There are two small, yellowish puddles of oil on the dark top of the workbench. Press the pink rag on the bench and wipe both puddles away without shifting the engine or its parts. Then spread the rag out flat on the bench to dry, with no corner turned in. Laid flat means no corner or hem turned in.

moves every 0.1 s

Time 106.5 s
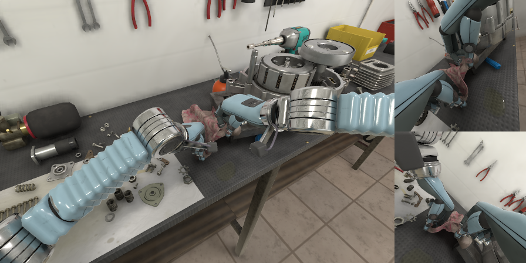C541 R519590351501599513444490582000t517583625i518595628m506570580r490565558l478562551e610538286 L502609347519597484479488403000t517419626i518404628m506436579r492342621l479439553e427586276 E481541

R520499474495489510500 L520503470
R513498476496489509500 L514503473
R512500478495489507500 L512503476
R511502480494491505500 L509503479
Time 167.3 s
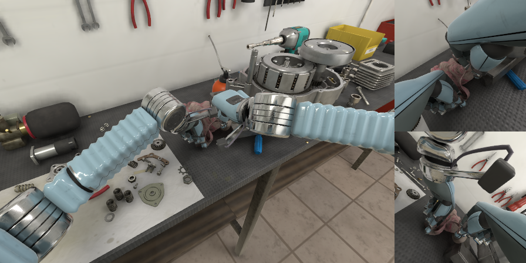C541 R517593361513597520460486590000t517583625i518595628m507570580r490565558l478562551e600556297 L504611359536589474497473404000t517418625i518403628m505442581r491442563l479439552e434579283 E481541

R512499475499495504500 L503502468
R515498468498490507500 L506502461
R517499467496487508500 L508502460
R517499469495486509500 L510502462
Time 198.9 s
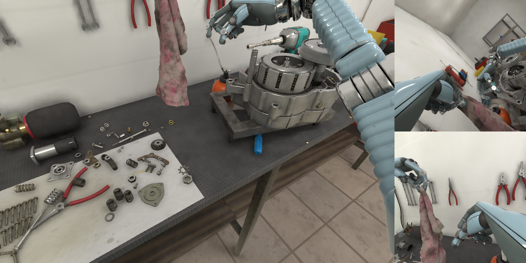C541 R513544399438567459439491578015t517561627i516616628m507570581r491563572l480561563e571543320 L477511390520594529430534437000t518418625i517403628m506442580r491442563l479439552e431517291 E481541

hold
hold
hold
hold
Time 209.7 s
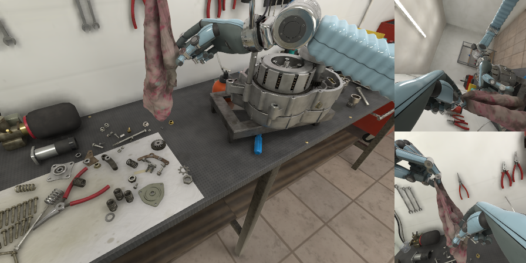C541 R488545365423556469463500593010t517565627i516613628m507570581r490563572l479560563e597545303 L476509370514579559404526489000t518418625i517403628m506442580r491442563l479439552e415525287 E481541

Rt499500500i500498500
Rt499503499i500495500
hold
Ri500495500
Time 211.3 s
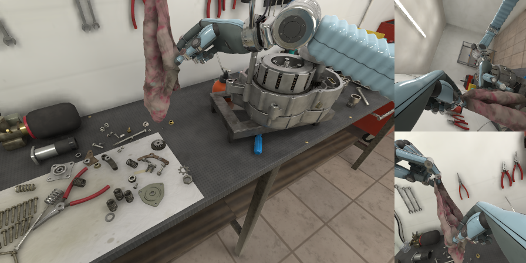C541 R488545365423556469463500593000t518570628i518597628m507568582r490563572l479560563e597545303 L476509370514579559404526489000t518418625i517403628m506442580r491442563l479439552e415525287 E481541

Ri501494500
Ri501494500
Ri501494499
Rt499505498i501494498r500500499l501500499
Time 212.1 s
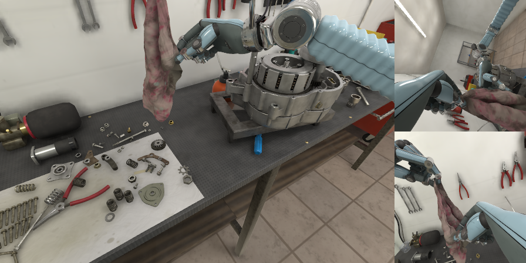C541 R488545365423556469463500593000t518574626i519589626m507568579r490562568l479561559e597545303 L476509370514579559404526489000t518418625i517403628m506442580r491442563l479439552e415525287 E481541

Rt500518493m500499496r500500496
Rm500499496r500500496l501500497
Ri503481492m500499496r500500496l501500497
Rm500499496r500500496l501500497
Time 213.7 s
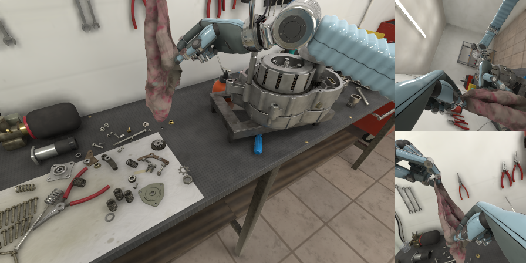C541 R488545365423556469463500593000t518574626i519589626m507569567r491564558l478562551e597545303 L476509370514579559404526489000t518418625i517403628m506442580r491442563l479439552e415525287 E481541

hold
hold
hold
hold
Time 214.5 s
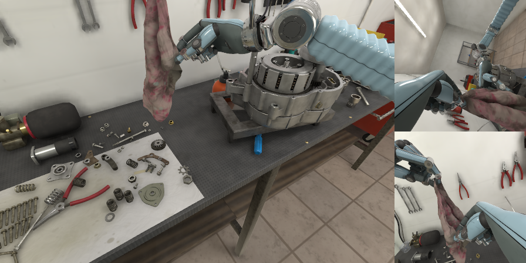C541 R488545365423556469463500593000t518574626i519589626m507569567r491564558l478562551e597545303 L476509370514579559404526489000t518418625i517403628m506442580r491442563l479439552e415525287 E481541

hold
hold
hold
hold
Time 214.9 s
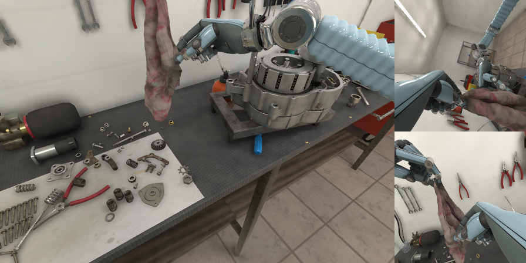C541 R488545365423556469463500593000t518574626i519589626m507569567r491564558l478562551e597545303 L476509370514579559404526489000t518418625i517403628m506442580r491442563l479439552e415525287 E481541

hold
hold
hold
hold
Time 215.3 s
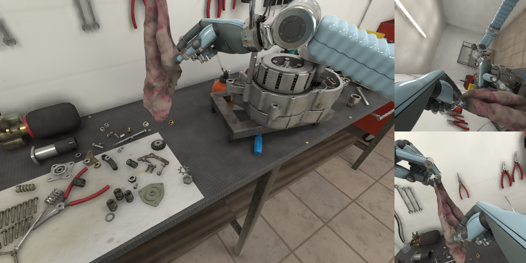C541 R488545365423556469463500593000t518574626i519589626m507569567r491564558l478562551e597545303 L476509370514579559404526489000t518418625i517403628m506442580r491442563l479439552e415525287 E481541

R501499502501500498500 L499500500500498499500
R503497505503500497500 L499502502498496498500
R504495510505501496500 L498504505496494497500
R506493515507501494500 L497505508496492495500
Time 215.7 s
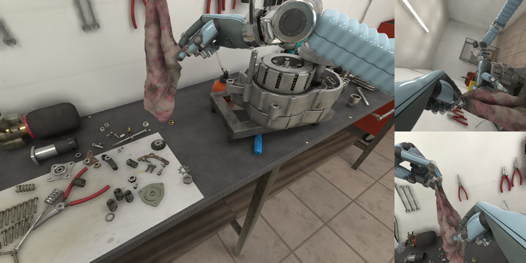C541 R490544369426561473464497593000t518574626i519589626m507569567r491564558l478562551e596544304 L475510372513581557406529481000t518418625i517403628m506442580r491442563l479439552e414526286 E481541

R507491518509502492500 L497507509495490493500
R508490520510502492500 L496508510494488492500
R509490521511502491500 L496508510493487492500
R509491522511502491500 L496508511493487493500
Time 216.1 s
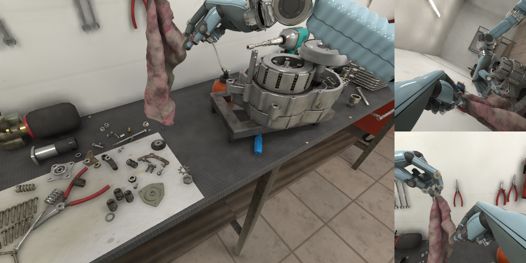C541 R494540379434574486465487593000t517574626i519589626m507569567r491564558l478562551e593542306 L473514377513585551416536460000t518418625i517403628m506442580r491442563l479439552e412530285 E481541

R508490521511502491500 L495508511493488493500e494501496
R508490521511502491500e494491505 L495508511494488492500
R507492521511502491500 L495508512495487492500
R506493521511503492500 L495509513495487492500
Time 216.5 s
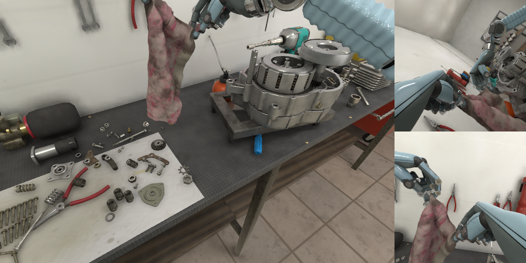C541 R498537389445584500464477590000t517574626i519589626m507569567r491565558l478562551e590538309 L471518382514588545430541442000t518418625i517403628m506442580r491442563l479439552e410531284 E481541

R504496523511504492500 L494511517496488491500
R502498524511505491500 L494514520498488490500
R499500524511506491500 L493515522499487490500
R498502524512507491500 L492515523500487490500
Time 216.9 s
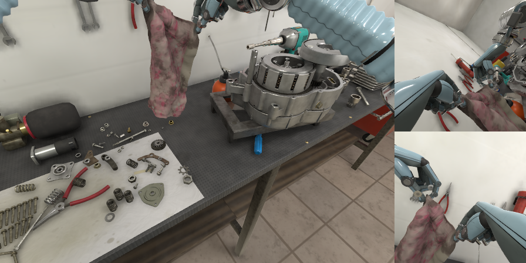C541 R499537401458589518467466588000t517574626i519589626m507569567r491565558l478562551e585538313 L468524391519587545449548428000t518418625i517403628m506442580r491442563l479439552e410535285 E481541

R498502525512507491500 L493516524501487490500
R497503525511507491500 L493517525501487490500
R497503525512507492500 L492516525501487490500
R497504525512507492500 L492516525501487490500
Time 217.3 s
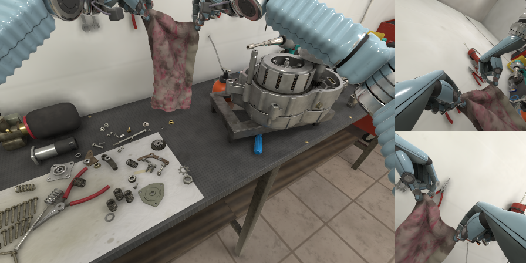C541 R499538414473589538471455585000t517575626i519589627m507569567r491565558l478562551e578540317 L465532403523584549472554421000t517418625i517403628m506442580r491442563l479439552e414541287 E481541

R497503525512507491500 L493516525501487490500
R497503525512507491500 L493516524501487491500
R497503523511506492500 L493514522501488492500
R497503519509505494500 L494511519501490492500
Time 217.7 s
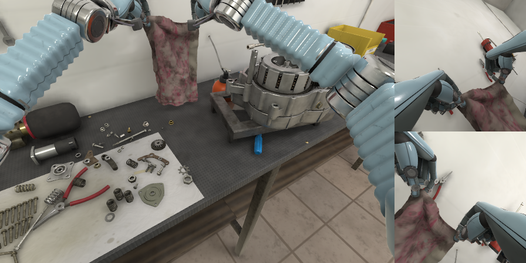C541 R498540425489584553472446579000t517575626i519589627m507569567r491565558l478562551e569543321 L462538413526580554495557418000t517418625i517403628m506442580r491442563l479439552e423547290 E481541

R499502513507504496500 L496509514500493494500
R499501508505502497500 L497506509500495497500
L499502503501497499500
R500500500 L500500500
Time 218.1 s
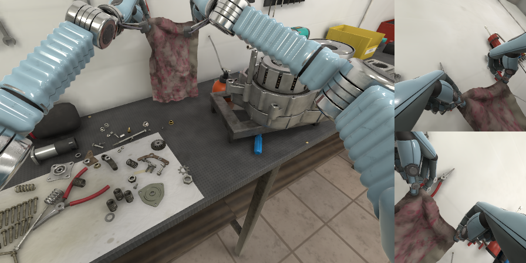C541 R498540429494581558472443577000t517575626i519589627m507569567r491565558l478562551e565545322 L462540417526579556502558418000t517418625i517403628m506442580r491442563l479439552e428549292 E481541

hold
hold
hold
hold
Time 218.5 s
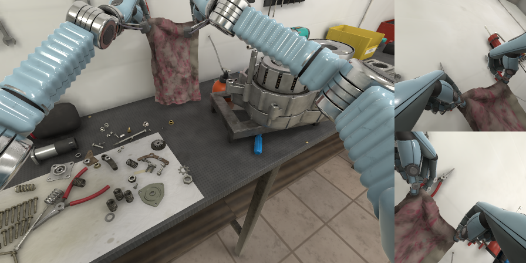C541 R498540429493581558472442577000t517575626i519589627m507569567r491565558l478562551e565545322 L462540417526579556502558418000t517418625i517403628m506442580r491442563l479439552e428549292 E481541

hold
hold
hold
hold
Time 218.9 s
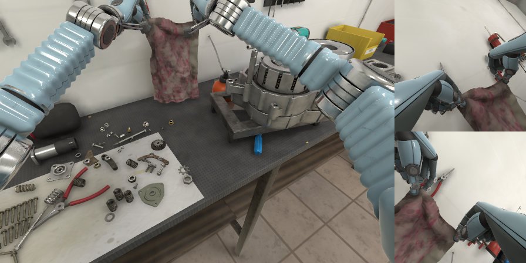C541 R498540429493581558472442577000t517575626i519589627m507569567r491565558l478562551e565545322 L462540417526579556502558418000t517418625i517403628m506442580r491442563l479439552e428549292 E481541

hold
hold
hold
hold
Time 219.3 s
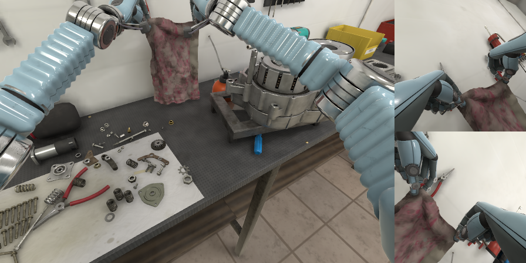C541 R498540429493581558472443577000t517575626i519589627m507569567r491565558l478562551e565545322 L462540417526579556502558418000t517418625i517403628m506442580r491442563l479439552e428549292 E481541

hold
hold
hold
hold
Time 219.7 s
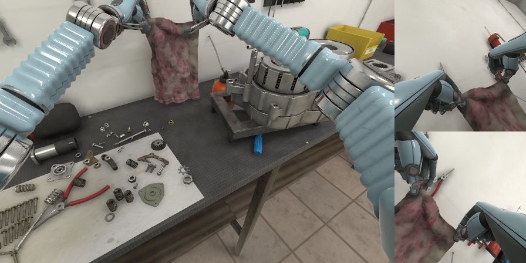C541 R498540429493581558472442577000t517575626i519589627m507569567r491565558l478562551e565545322 L462540417526579556502558418000t517418625i517403628m506442580r491442563l479439552e428549292 E481541

hold
hold
hold
hold
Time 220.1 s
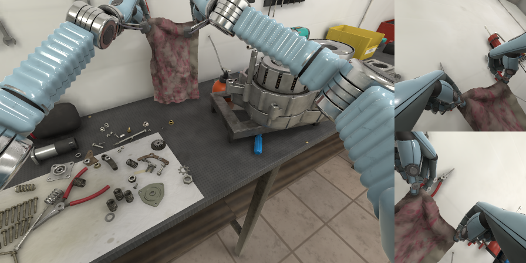C541 R498540429493581558472442577000t517575626i519589627m507569567r491565558l478562551e565545322 L462540417526579556502558418000t517418625i517403628m506442580r491442563l479439552e428549292 E481541

hold
hold
hold
hold
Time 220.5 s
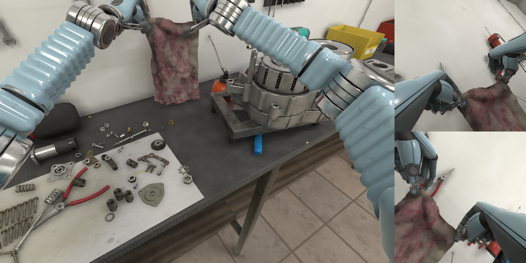C541 R498540429493581558472442577000t517575626i519589627m507569567r491565558l478562551e565545322 L462540417526579556502558418000t517418625i517403628m506442580r491442563l479439552e428549292 E481541

hold
hold
hold
hold
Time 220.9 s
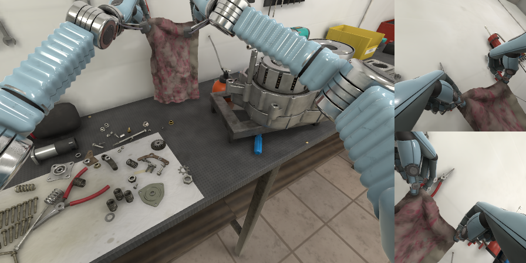C541 R498540429493581558472442577000t517575626i519589627m507569567r491565558l478562551e565545322 L462540417526579556502558418000t517418625i517403628m506442580r491442563l479439552e428549292 E481541

hold
hold
hold
hold
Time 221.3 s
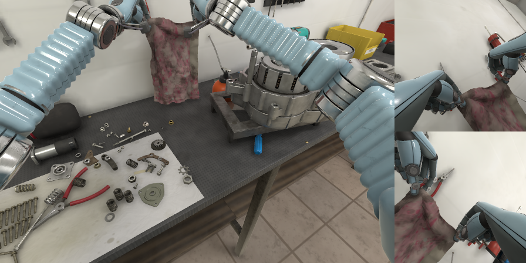C541 R498540429493581558472442577000t517575626i519589627m507569567r491565558l478562551e565545322 L462540417526579556502558418000t517418625i517403628m506442580r491442563l479439552e428549292 E481541

hold
hold
hold
hold
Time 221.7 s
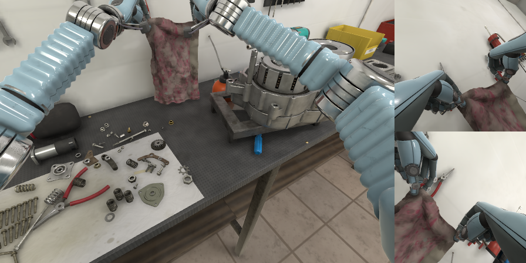C541 R498540429493581558472442577000t517575626i519589627m507569567r491565558l478562551e565545322 L462540417526579556502558418000t517418625i517403628m506442580r491442563l479439552e428549292 E481541

hold
hold
hold
hold
R502502500500502499500 L501502500499500499500
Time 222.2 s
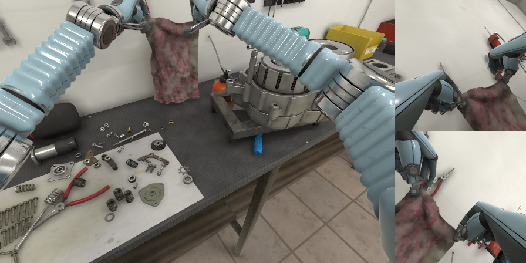C541 R499540429494581558472443577000t517575626i519589627m507569567r491565558l478562551e565545322 L462540417526579556502557418000t517418625i517403628m506442580r491442563l479439552e428549292 E481541

R504505500499503497500 L503506501499501499500
R506510499498504495500 L506511502498502499500
R508515499498506493500e500499500 L506515502497503498500
R508520497498507492500e500501500 L506519499497503497500
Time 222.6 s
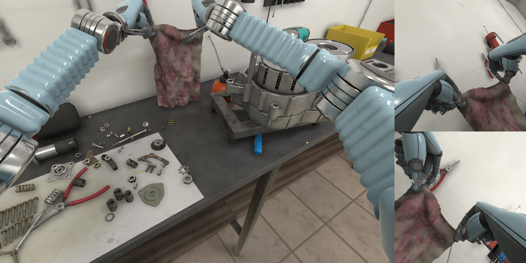C541 R502546428505583556474447581000t517575626i519589627m507569567r491565558l478562551e565546322 L464546418530580552501555416000t517418625i517403628m506442580r491442563l479439552e429549293 E481541

R506522494498508491500 L506523496497503498500
R503525490497507490500 L505525492497504498500
R501526487497506490500 L503525489496504498500
R501526484496506490500 L502526484496504498500
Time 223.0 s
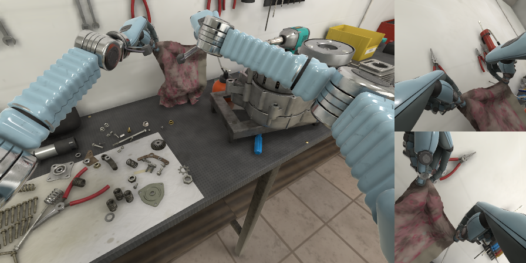C541 R504558423523583551475454585000t517575626i519589627m507569567r491565558l478562551e564548322 L466558413535582546498550413000t517418625i517403628m506442580r491442563l479439552e427555291 E481541

R501526481496505490500 L503526480496504498500e482517489
R501526477496504490500 L503526477495504498500
R503526474495503490500 L504525475495505499500
R503526474494503490500 L504525474495506499500
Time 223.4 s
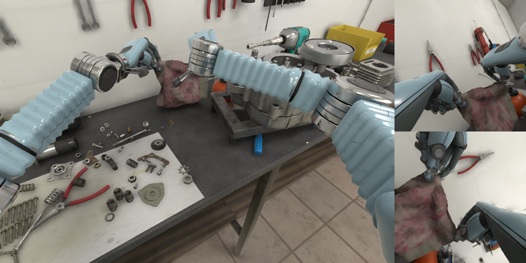C541 R506569413538581544474464589000t517575626i519589627m507569567r491565558l478562551e565552321 L468569403539584538493544410000t517418625i517403628m506442580r491442563l479439552e419563285 E481541

R502526474494503489500e501503499 L504525474494505499500
R501527474495503489500e499503500 L504526474494505498500
R502526474495503490500 L504526474494505498500
R503526474494503491500 L504525475495505499500
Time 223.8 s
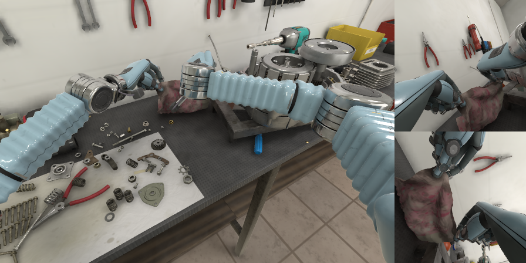C541 R508581401553577536473475593000t517575626i519589627m507569567r491565558l478562551e565554321 L470581391544585528488537408000t517418625i517403628m506442580r491442563l479439552e413570278 E481541

R504525475495502491500 L505523475495505500500
R504525475495501492500 L506523476494504500500
R505524476495501493500 L506523477495503500500
R505523476496501493500 L507522477495503501500
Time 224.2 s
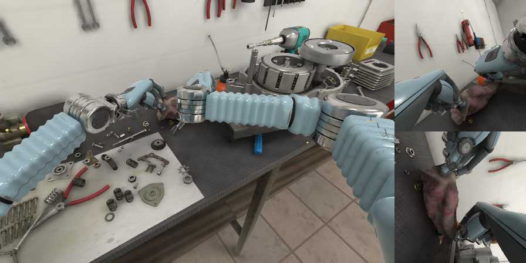C541 R510592390562572531472484595000t517575626i519589627m507569567r491565558l478562551e566558320 L473592380545587519483530406000t517418625i517403628m506442580r491442563l479439552e409576272 E481541

R505523476496500493500 L507522477494503501500
R505522477496500493500 L507521477495503501500
R506522477496500494500e502505497 L508521477495503501500
R506522477496500494500 L508521477495503501500
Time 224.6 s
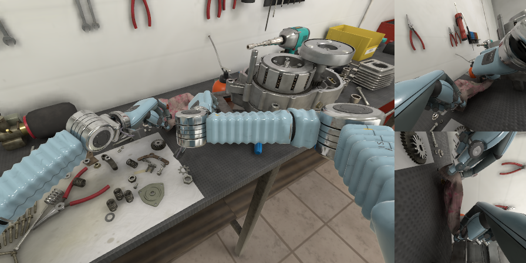C541 R513602379569567527470492595000t517575626i519589627m507569567r491565558l478562551e567563318 L476602370544589511478522405000t517418625i517403628m506442580r491442563l479439552e406581267 E481541

R506520478496500494500 L507519478495502501500
R505517480496500496500 L506516481496502501500
R506512483497500497500 L506512483496501500500
R506508486498500498500 L505508485497501500500
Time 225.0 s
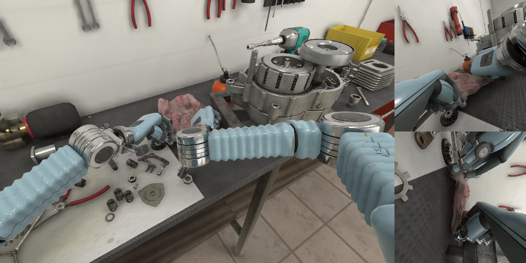C541 R516609371573564524469499595000t517575626i519589627m507569567r491565558l478562551e568566316 L479609361543590504476516404000t517418625i517403628m506442580r491442563l479439552e405584263 E481541

R505505489 L505504488498501501500
R503503492 L503503492498500501500
R503502495499501500500 L502502495
R501501497 L501500497
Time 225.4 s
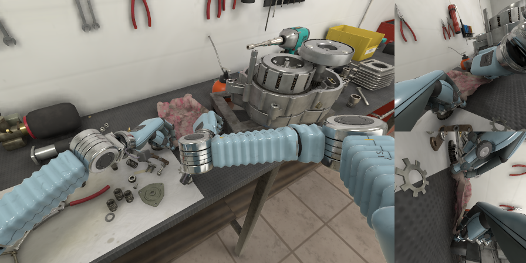C541 R517610368573564523470500595000t517575626i519589627m507569567r491565558l478562551e570567315 L480610358543590503476514404000t517418625i517403628m506442580r491442563l479439552e405586261 E481541

hold
hold
R500499500
hold
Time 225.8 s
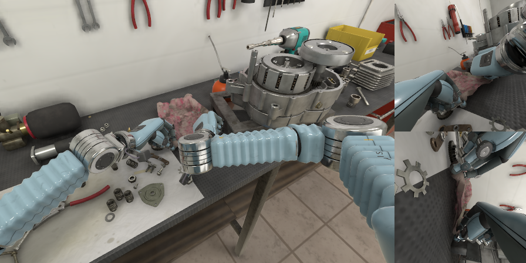C541 R517610368573564523470500595000t517575626i519589627m507569567r491565558l478562551e569567315 L480610358542590503476514404000t517418625i517403628m506442580r491442563l479439552e405586261 E481541

hold
R501499498500499500500
R501499497 L501500499499500500500
R502500495500499500500 L502499498
